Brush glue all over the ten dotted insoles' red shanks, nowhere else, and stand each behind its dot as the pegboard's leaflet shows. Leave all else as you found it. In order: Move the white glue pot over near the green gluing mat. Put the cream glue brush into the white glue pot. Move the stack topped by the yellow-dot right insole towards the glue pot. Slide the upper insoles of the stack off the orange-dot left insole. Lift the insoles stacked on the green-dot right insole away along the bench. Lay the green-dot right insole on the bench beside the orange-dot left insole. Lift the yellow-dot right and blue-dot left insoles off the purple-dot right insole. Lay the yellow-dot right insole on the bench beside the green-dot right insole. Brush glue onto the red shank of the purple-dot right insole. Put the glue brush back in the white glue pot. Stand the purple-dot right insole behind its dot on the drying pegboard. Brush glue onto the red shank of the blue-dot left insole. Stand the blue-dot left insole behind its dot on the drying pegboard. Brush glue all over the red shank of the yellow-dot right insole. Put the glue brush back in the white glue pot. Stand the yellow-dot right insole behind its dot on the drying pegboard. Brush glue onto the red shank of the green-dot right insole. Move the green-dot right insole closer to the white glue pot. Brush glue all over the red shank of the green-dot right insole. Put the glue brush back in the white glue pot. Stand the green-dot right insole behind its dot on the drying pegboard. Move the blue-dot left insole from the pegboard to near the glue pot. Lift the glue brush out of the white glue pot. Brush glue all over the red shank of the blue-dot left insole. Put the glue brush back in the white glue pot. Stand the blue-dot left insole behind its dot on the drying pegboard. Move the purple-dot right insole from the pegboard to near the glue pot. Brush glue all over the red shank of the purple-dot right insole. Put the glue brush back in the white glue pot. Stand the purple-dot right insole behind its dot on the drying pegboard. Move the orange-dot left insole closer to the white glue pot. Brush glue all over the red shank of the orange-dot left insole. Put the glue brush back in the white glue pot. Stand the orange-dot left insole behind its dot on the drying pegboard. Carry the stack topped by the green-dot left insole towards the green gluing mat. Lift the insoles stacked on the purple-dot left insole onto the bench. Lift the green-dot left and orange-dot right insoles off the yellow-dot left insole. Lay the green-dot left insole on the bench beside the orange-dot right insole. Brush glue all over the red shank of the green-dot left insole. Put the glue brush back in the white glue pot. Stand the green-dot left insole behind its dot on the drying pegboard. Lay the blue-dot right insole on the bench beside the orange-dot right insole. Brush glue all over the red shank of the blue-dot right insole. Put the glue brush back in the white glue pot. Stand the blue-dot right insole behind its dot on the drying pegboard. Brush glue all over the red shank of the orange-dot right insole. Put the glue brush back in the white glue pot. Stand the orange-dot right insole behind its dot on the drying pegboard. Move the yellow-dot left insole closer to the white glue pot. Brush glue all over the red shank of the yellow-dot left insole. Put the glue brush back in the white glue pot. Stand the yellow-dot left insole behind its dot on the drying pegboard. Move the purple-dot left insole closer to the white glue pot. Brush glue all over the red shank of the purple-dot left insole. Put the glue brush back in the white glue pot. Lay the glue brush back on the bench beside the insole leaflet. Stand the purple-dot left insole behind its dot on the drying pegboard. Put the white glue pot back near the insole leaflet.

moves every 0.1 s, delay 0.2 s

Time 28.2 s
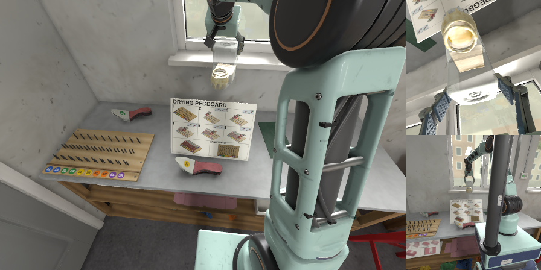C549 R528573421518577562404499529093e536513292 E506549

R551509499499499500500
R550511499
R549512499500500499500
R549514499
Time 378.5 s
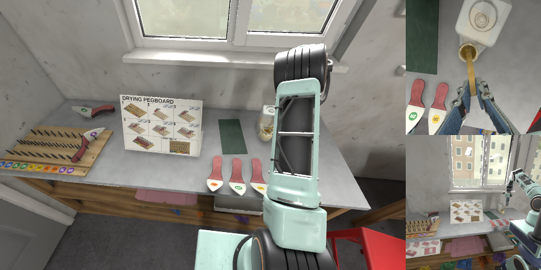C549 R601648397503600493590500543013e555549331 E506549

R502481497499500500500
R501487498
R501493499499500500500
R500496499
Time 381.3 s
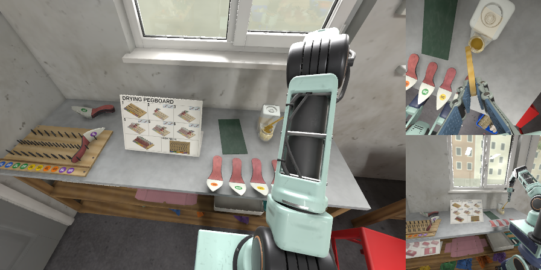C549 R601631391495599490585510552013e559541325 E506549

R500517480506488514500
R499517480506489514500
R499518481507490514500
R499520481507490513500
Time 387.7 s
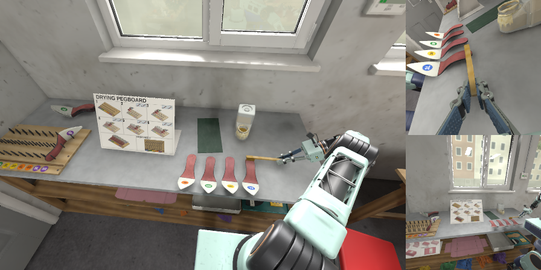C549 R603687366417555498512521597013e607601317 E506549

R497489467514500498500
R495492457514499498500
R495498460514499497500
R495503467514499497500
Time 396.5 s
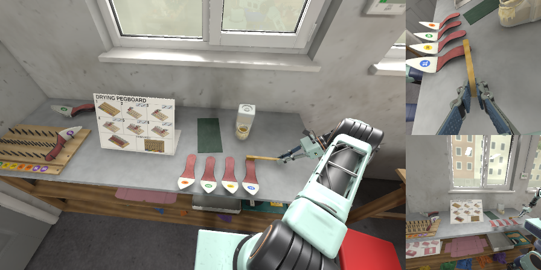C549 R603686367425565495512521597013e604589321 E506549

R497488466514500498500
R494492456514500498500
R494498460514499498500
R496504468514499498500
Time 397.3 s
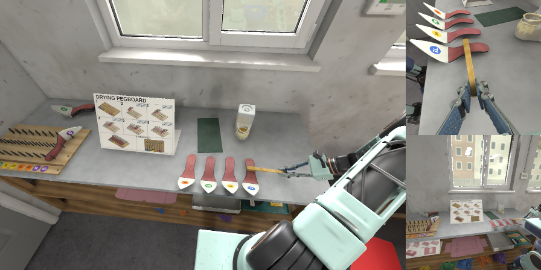C549 R601684346429567522513482598013e612563303 E506549

R498504484505500498500
R497504485501500499500
R497504487495500500500
R498502491490500501500
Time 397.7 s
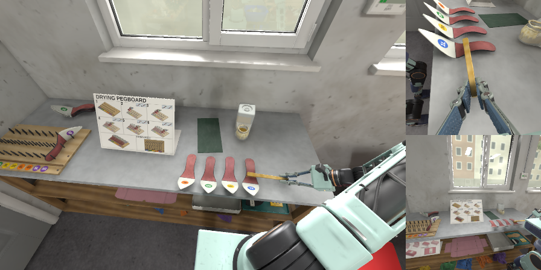C549 R600686339431566530512470595013e616560296 E506549

R500496503488500502500
R503490516488499502500
R505490528488499502500
R505492536487500502500
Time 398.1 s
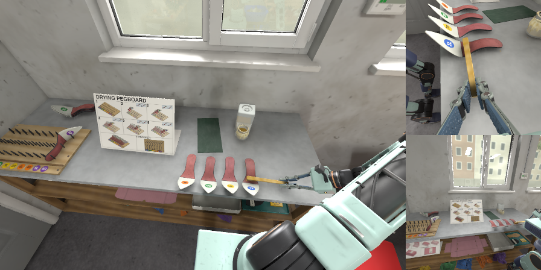C549 R599686336430568522513481597013e613560299 E506549

R504497536486500502500
R503501529487500502500
R502502517492501501500
hold
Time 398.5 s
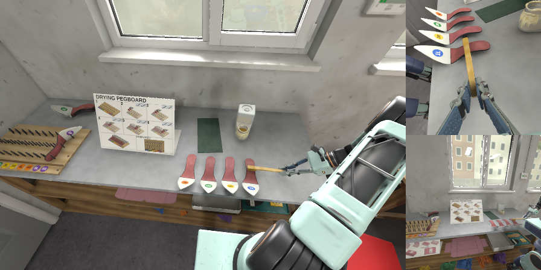C549 R601683350428569507512502599013e607566311 E506549

R500500500
hold
hold
hold
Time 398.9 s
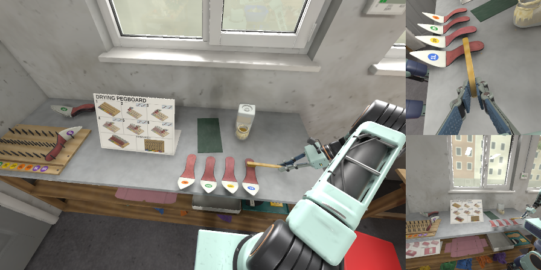C549 R602683354428569503513510599013e605570315 E506549

R502501509495500500500
R503503518490500501500
R501504520491499501500
R502504518495500500500
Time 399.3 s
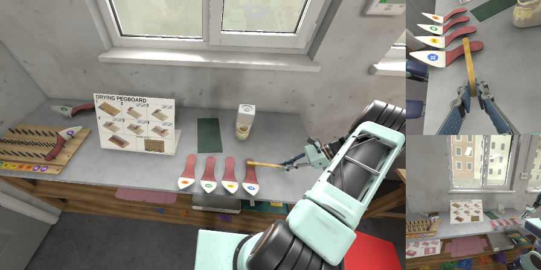C549 R602683356428569501513512598013e605572316 E506549

R502504517
R502504516
R502504515501500499500
R502502512504500499500
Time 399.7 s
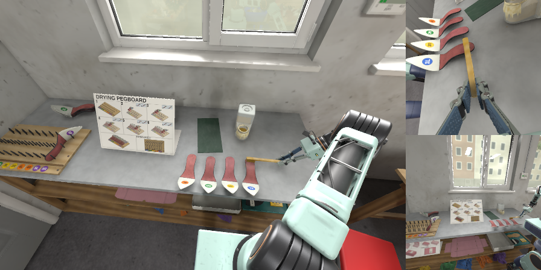C549 R603685364428569494512521597013e603583321 E506549

R500496499509500499500
R498490483512501498500
R496488467514501497500
R494492457514500498500
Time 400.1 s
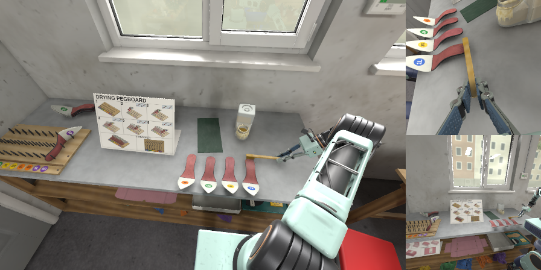C549 R603686369428570496512517598013e603583320 E506549

R494498459514499498500
R496504468514499498500
R497506476513499498500
R498505480511499498500
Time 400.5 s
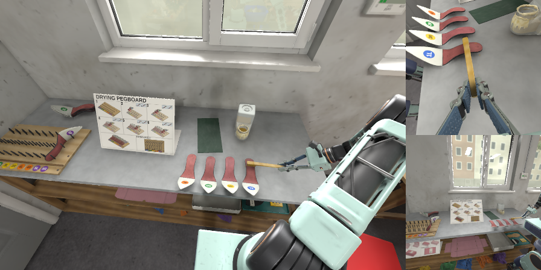C549 R601682352431571515513492599013e607562309 E506549

R498504482509500498500
R498504484508500498500
R498505485505500498500
R498505485500500499500
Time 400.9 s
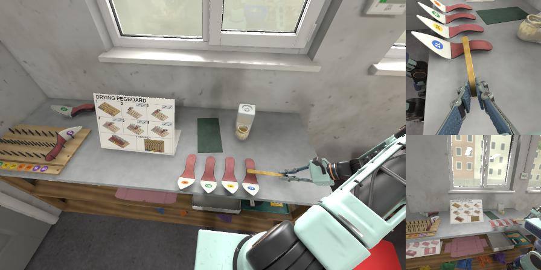C549 R600685342433569527513475596013e613558299 E506549

R498504487495500500500
R497501491491500501500
R500495503489500502500
R503490515488500502500
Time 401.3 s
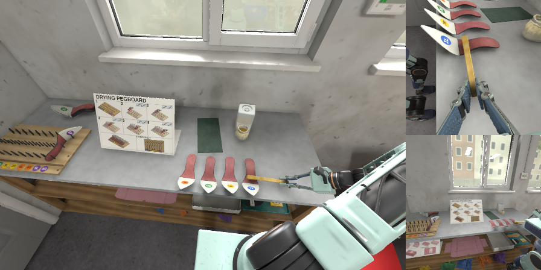C549 R599686336435570528512473595013e614557295 E506549

R504490528487499502500
R505492537486500502500
R505497536486500502500
R504501532486500502500
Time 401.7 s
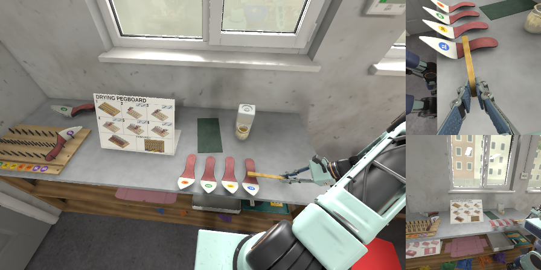C549 R600683342433572515513491599013e608558305 E506549

R503504527487501501500
R502504522489501501500
R502504519492500500500
R503504517495500500500
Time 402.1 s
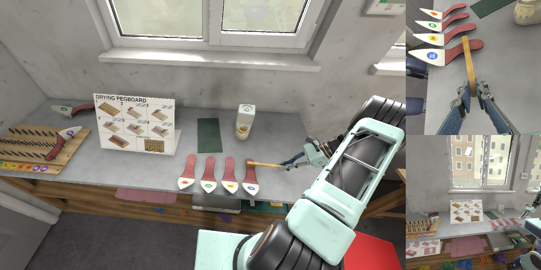C549 R602683356431572499512513598013e603569317 E506549

R502504517498500500500
R502504516
R502503515502500499500
R502502512504501499500
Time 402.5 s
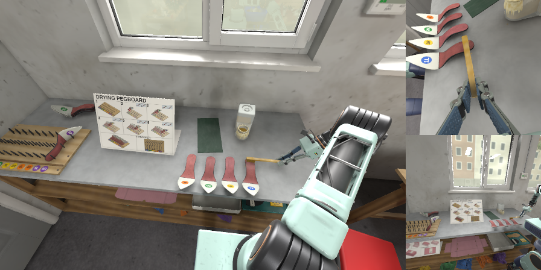C549 R603685364431572492512522597013e601580322 E506549

R500496499509501499500
R498490483513500498500
R496489467514500497500
R494493457514500498500
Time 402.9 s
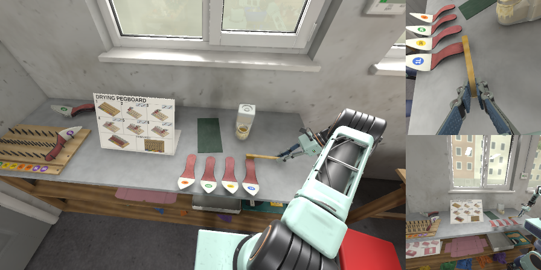C549 R603685368432573497512515598013e601579321 E506549

R495499460514499498500
R496503468514499498500e511479474
R497505475512499498500
R498505480511500498500
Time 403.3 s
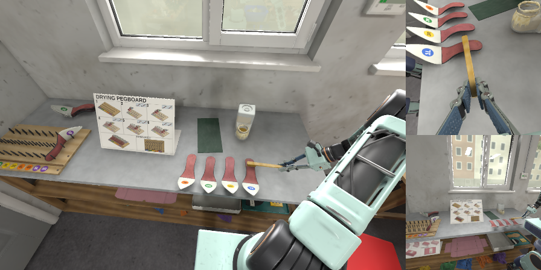C549 R601682352435574515513492599013e606559309 E506549

R498505483510500498500
R498504484508500498500
R497504484504500499500
R497505485
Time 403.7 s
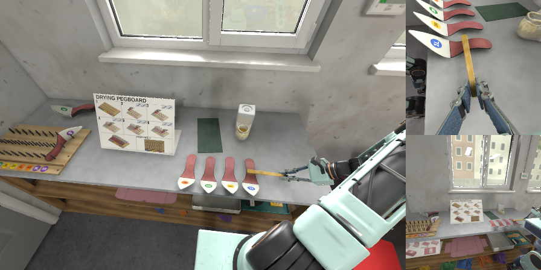C549 R600685342437573528513474596013e611556299 E506549

R498504487495500500500
R499501491490500501500
R500495503488500501500
R502491516488499502500
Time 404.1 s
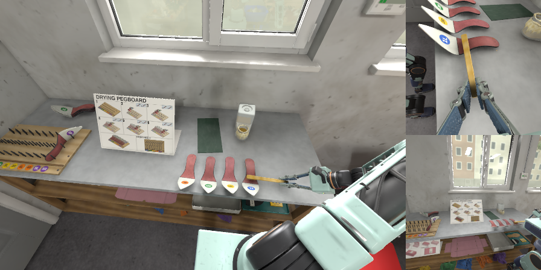C549 R599686336438573529513473595013e613555296 E506549

R505490529487499502500
R505493536486500502500
R504496536486500502500
R504501532487500502500
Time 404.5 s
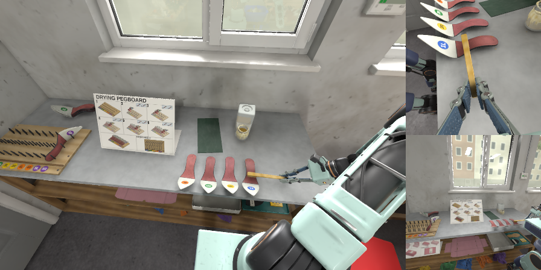C549 R600683342436575515512491599013e606556306 E506549

R504503527487501501500
R503504522488501501500
R502504519492500500500
R502505517495500500500
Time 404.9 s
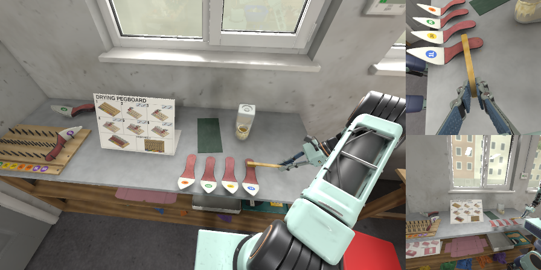C549 R602683356434575498512513598013e600567318 E506549

R502504517
R502504516500500499500
R502503515502500499500
R502502512505501499500
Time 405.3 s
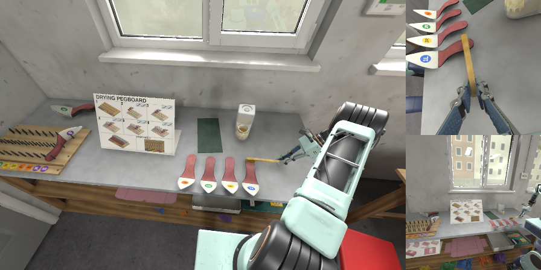C549 R603685364434574491512523597013e599578323 E506549

R501496500509501499500
R498490483512500498500
R495489466514500497500
R494492457514500498500
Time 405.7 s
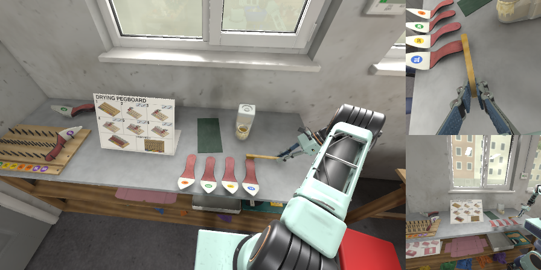C549 R603685368435576496512515598013e599577322 E506549

R495498460514500498500
R496504467514499498500
R497506475513499498500
R498505481511500498500
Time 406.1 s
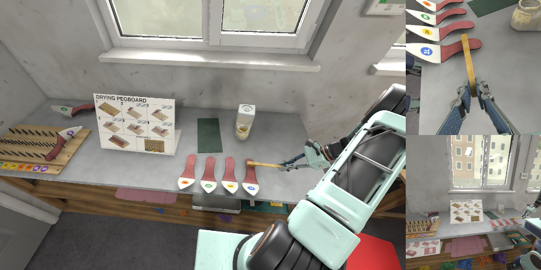C549 R601682352438577514514493599013e603557310 E506549

R498504483509500498500
R498504483508500498500
R498505484505500499500
R497505485501500499500
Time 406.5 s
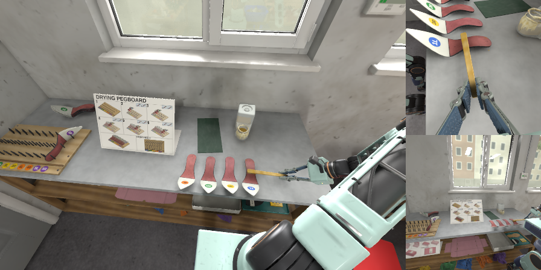C549 R600684342441576528513475596013e609553299 E506549

R497503488495500500500
R498501492491500501500
R499500496
hold
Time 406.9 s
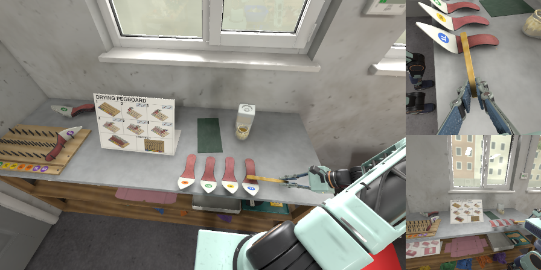C549 R599686336442576529513473595013e611552296 E506549

R500500499499500500500
hold
hold
R505498497501499500500
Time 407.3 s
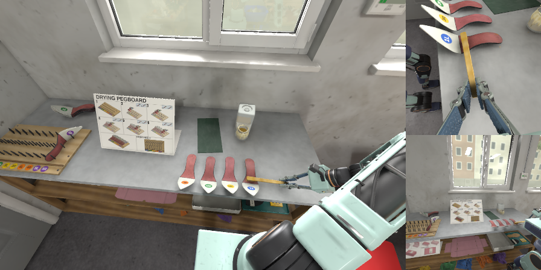C549 R599686335441577525513478597013e610552298 E506549

R505497494502498500500
R488499498502499500500
R470500504
R478501504
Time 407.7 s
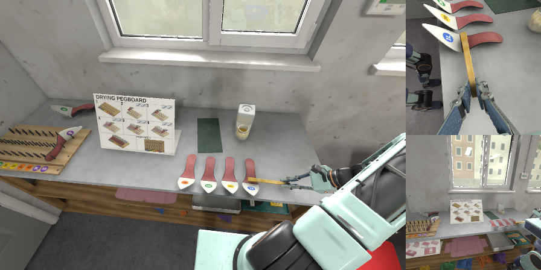C549 R600686334441577525511478597013e610551297 E506549

R497502501
R512502498500500500500
R518501497
R519500497
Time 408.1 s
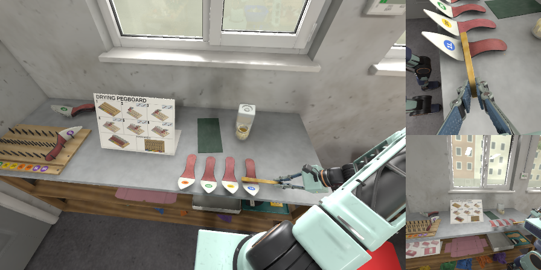C549 R593686334441577525511477597013e609550298 E506549

R520500497500500499500
R523500496
R522500496
R503498500
